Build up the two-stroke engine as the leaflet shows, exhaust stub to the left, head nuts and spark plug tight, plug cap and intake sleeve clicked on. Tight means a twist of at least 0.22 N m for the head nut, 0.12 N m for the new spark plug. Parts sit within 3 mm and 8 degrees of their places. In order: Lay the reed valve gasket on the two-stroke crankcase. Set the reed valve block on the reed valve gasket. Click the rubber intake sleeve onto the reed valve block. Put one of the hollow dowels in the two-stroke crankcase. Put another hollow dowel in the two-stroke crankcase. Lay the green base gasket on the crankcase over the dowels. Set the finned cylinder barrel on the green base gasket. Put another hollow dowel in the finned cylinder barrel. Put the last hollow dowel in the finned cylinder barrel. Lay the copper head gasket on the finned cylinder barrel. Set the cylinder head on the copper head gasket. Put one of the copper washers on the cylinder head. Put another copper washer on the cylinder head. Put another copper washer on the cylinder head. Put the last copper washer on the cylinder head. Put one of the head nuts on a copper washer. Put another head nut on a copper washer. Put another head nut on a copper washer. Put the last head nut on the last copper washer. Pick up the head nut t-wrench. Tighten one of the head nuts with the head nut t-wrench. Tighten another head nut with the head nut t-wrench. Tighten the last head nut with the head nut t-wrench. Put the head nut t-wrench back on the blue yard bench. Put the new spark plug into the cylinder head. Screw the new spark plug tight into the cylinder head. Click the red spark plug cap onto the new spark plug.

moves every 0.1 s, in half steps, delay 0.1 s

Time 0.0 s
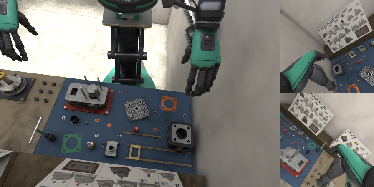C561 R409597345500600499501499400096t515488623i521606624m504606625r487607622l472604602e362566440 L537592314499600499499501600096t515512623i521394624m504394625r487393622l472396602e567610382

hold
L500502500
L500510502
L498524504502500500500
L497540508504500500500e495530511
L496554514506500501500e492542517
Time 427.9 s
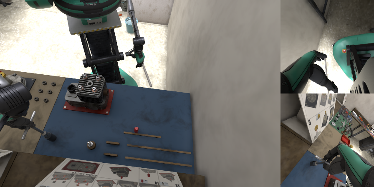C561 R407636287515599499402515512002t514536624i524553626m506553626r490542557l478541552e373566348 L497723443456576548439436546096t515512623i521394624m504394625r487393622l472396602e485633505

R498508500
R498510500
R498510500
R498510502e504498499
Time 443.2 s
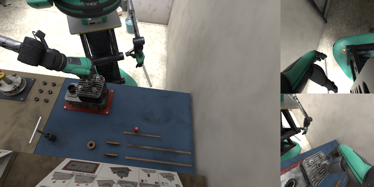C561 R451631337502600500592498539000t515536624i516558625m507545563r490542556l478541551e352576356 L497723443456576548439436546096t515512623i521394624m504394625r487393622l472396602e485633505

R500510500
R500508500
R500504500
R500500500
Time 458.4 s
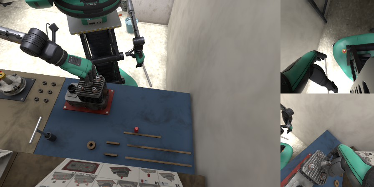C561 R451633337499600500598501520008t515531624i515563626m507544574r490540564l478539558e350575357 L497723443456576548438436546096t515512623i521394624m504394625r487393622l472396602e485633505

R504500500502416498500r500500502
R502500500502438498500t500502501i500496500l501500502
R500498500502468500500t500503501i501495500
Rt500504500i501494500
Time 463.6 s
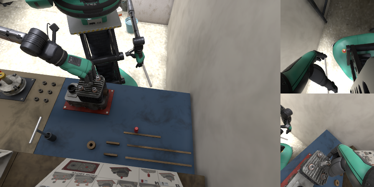C561 R451633337499600500598501518008t514531624i515564626m506543574r490541565l479539559e350576357 L497723443456576548438436546096t515512623i521394624m504394625r487393622l472396602e485633505

R502498500502414498500r500499501
R502500500502436498500t501502500i501495499
R502500500500466498500t501504500i501493499
R500500500500488500500i501494500
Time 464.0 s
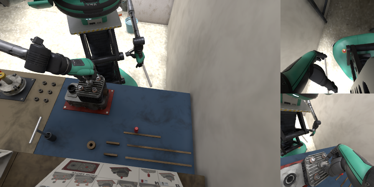C561 R451633337501600501579499561005t515532624i516560625m506544574r490540566l479539560e358579352 L497723443456576548439436546096t515512623i521394624m504394625r487393622l472396602e485633505

Rt500499500i500496500
Ri500496500
Rt500501500i500498500
Rt501506499i501495498m500500499r500500499l500500499
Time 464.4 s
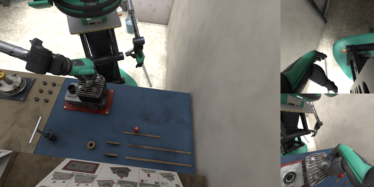C561 R451633338500600501579499562004t515531624i516556626m506544574r490540566l479539560e358579352 L497723443456576548439436546096t515512623i521394624m504394625r487393622l472396602e485633505

Rt501510498i502491497m500500497r500500497l501500497
R500500500500506500500t501510497i502491496
R500500500500526500500t501510497i502490496m500500497r500500497l501501497
R498500502500550500500m500500497r500500497l501501497
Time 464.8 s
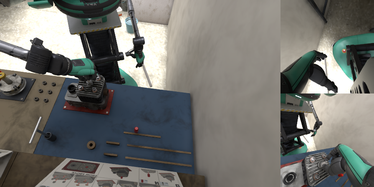C561 R451633337500600501583500555001t515534624i517555625m506544571r490540563l479539557e356579352 L497723443456576548439436546096t515512623i521394624m504394625r487393622l472396602e485633505

R498500502500576502500i501491497m500500497e454480530
R498500502500594502500m500500497r500500497l500500498
R500498500500594500500
R500500500500588500500t504509498m500500497r500501497l500500498
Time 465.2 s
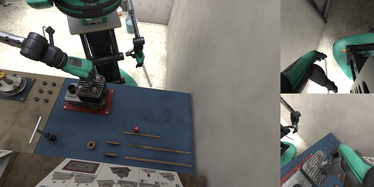C561 R451633337500600501600500497001t513534624i517556625m506544567r490540559l479540554e347575359 L497723443456576548439436546096t515512623i521394624m504394625r487393622l472396602e485633505

R498500502500586502500
R498500502498586502500t505509498m500500497l500501498
R500500502498586502500
R500500502498592502500m500501498r500501499l500501499
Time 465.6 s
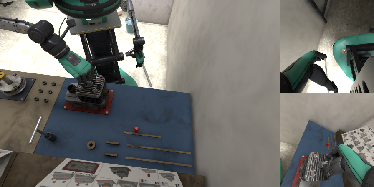C561 R451633337500600501579501439000t513535624i517557625m506544564r490541557l479540552e347572359 L497723443456576548439436546096t515512623i521394624m504394625r487393622l472396602e485633505

R498500502500602502500
R498500502500610502500e588474455
R500500502500612504500t505508498m500500499r499501499l500501500
R500500502498610504500e614478458
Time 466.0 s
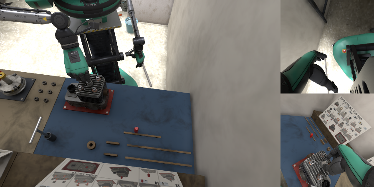C561 R451633337501600502514502401001t514535624i517557626m506545563r490542556l478541551e363568351 L497723442456576548439436546096t515512623i521394624m504394625r487393622l472396602e485633505

R500500502500610504500
R500500504500610504500e611480480
R501502504501608506500e611450498
R502500502501592506500e593438512
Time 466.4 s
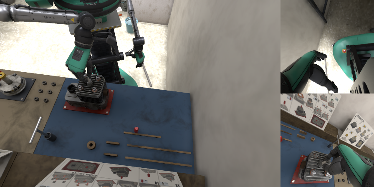C561 R451633337501600501439502420001t516535624i517557626m506545563r490542556l478542551e385562347 L497723442456576548438436546096t515512623i521394624m504394625r487393622l472396602e485633505

R502498502500572504500e565454514
R500500502500542502500e537472511
R500500502
hold
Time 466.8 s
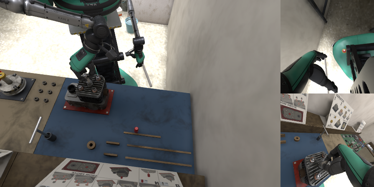C561 R451633337500600500416500445001t516535624i517557626m506545563r490542556l478542551e394555349 L497723443456576548439436546096t515512623i521394624m504394625r487393622l472396602e485633505

hold
R502500500500478500500t501505498i500494498
R502502500500452500500t500501500i500499500
R500502500500424500500t500499500i500501500
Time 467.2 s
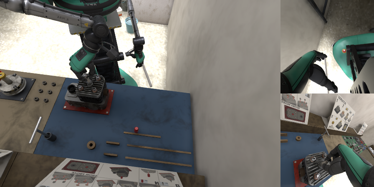C561 R451633337500600501426500432001t516535624i516558626m506545563r490542556l478542551e391555350 L497723443456576548439436546096t515512623i521394624m504394625r487393622l472396602e485633505

R500502500500402500500t500498500i501501500e432490510
R500500502500392498500t499497500i500501500
R500500502500390498500t500497500i500502500e399500522
R500500502500390498500i500503499
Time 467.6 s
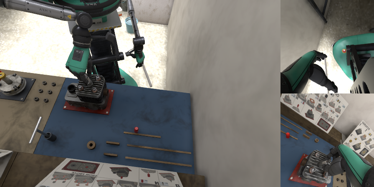C561 R451634337499600501492501400006t516532624i516560626m506545563r490542556l478542551e374554352 L497723443456576548439436546096t515512623i521394624m504394625r487393622l472396602e485633505

R500498502500390498500t500499500i500503499
R500498500502392498500i500502500e397530537
R500498498500396498500m500500501r500500501l500500501
R500498500500406498500i499501500m500499505r500500503l501498503
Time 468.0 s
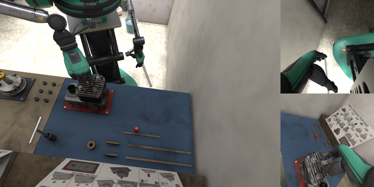C561 R451634338498600501565502424008t516531624i516563626m506545563r490542556l478542551e354559359 L497723443456576548439436546096t515512623i521394624m504394625r487393622l472396602e485633505

R500498500500416496500t499500500m500499504r500499503l500499503
R500498498502420496500m500499507r500498507l501498505
R502498496500422496500r500499505e488538497
R502498496500422498500l500500503e494562485
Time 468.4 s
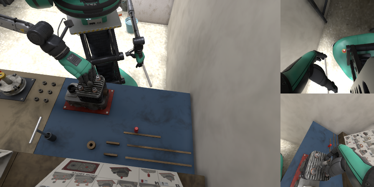C561 R451633338499600500597501474008t515531624i515564625m506543570r490540563l479539557e348566361 L497723443456576548439436546096t515512623i521394624m504394625r487393622l472396602e485633505

R500500498502418498500m500501503r500500502l500500502e507572477 Le498500500
R498500500502406498500m500500502r500500502
R500498500502402498500m500500502
R502498500502418498500m500500502r500500501l501500501
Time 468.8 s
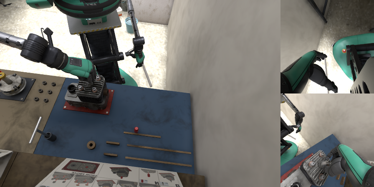C561 R451633337499600500592501538008t515531624i515564625m506543573r490540565l478539559e353577355 L497723443456576548438436546096t515512623i521394624m504394625r487393622l472396602e485633505

R502500500502442498500t500504500i500496500
R502500500500470500500
Rt500504500i500495500
R500498500500500500500t500499500i501495500
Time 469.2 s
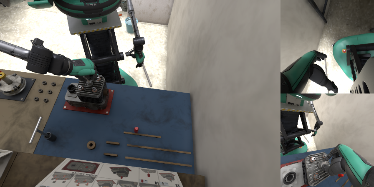C561 R451633337500600500579500561004t515533625i516560625m506544574r490540566l479539559e358579352 L497723443456576548439436546096t515512623i521394624m504394625r487393622l472396602e485633505

Rt500499500i501495500
R500500500i501495500
Rt500502500i500497500
Rt500506498i500496498m500500499
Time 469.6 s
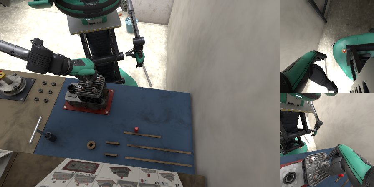C561 R451633338500600500579500561003t515532625i516556626m506544574r490540566l479539559e358579352 L497723443456576548439436546096t515512623i521394624m504394625r487393622l472396602e485633505

Rt500511497i501492496m500500497r500500497l500500498
Rt501511497i502491496
R500500500500508500500i502490496m500500497r500500497l501500497
R500498500500530500500m500500497r500500497
R500500500500556502500m500500497l501501498
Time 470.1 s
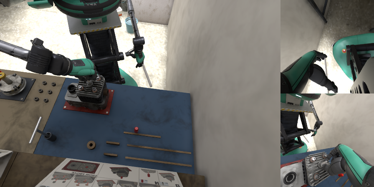C561 R451633337500600500582500557001t515534624i517555625m507544571r490540563l479539557e356579353 L497723443456576548439436546096t515512623i521394624m504394625r487393622l472396602e485633505

R500500500500578502500i501491497m500500497r500500497l500500498
R498500500498590500500e453478534
R498500500498592500500m500500497r500501497l500500498
R498500502500588500500
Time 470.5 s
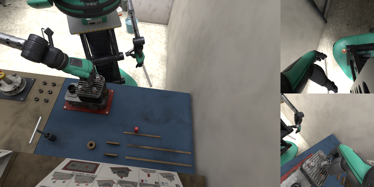C561 R451633337499600500600501503001t514534624i516556625m507544567r490540560l479540554e347575359 L497723443456576548439436546096t515512623i521394624m504394625r487393622l472396602e485633505

R500500502500584500500m500500497r500501498l500501498
R500500502498584502500
R498500502498586502500t504508498m500501498r500501498l500501498
R498500502498594502500
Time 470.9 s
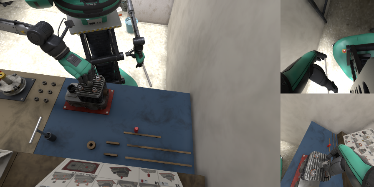C561 R451633337500600501583501444001t513535624i516556625m507544564r490541557l478541552e348572359 L497723443456576548439436546096t515512623i521394624m504394625r487393622l472396602e485633505

R498500500500604502500
R498502500500610502500e593476453
R498500502498610504500
R498500502498610504500
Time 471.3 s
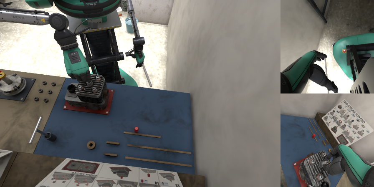C561 R451633337501600501522501403001t514535624i516557625m507545563r490542556l478541551e364568351 L497723443456576548439436546096t515512623i521394624m504394625r487393622l472396602e485633505

R500500502500612504500e615490466
R500500504501610504500e615464484 Le500498498
R500500504501608506500e610434504
R500500504499590506500e593440514
